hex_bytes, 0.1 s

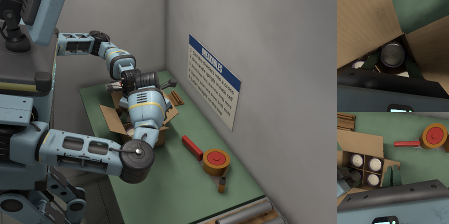R -15 786 945, 25 93 26, 72 1 -70, 3. L -176 909 1087, -15 99 -2, 29 6 96, 71. Base. Camera 1794, 0 63 78, 100 -1 0

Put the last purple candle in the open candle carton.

70C80C7F284F84A745F108118097468057FC7CB5AE800800800
